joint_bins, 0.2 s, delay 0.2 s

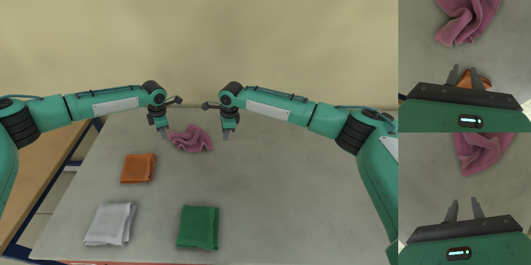R joints 78 26 -88 81 78 -84 -34, 666 -113 923, 3 0 -100, 100 0 3, 32. L joints 84 30 -97 82 84 -78 -15, 670 157 925, 3 0 -100, -93 -36 -3, 31. Torso joints 690. Base. Head 0 46. Camera 138 0 1482, 69 0 -72, 0 -100 0

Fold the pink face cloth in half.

126 122 127 122 125 130 129 68 125 124 128 124 126 131 110 71 128 128 128 128 128 128
